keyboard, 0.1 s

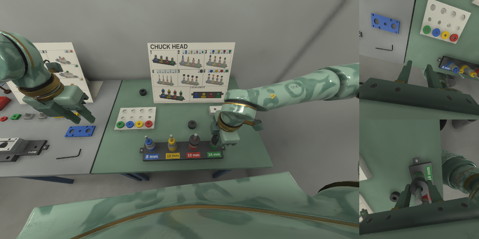R 149 438 193, 1 100 0, 7 0 -100, 40. L -312 326 214, 0 100 0, 100 0 6, 37. Base. Camera 542, 0 84 55, 100 0 0

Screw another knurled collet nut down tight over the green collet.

R> e11 x9
